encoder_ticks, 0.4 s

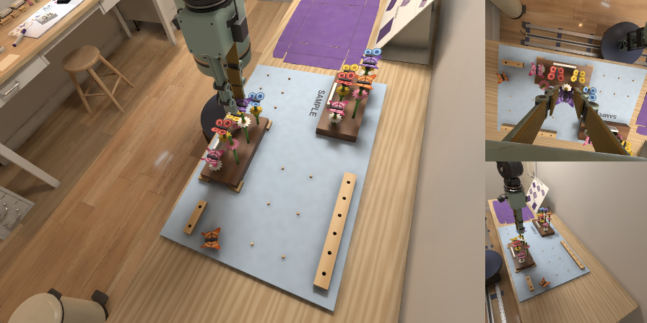R joints -16 29 113 0 37 124, 684 185 1053, 1 1 -100, -95 31 -1, 38. Torso joints 158. Base. Camera 1179 317 1531, -53 -17 -83, -7 99 -15
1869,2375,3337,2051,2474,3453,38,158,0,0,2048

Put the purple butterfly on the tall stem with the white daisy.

1868,2382,3343,2042,2463,3477,36,158,0,0,2048
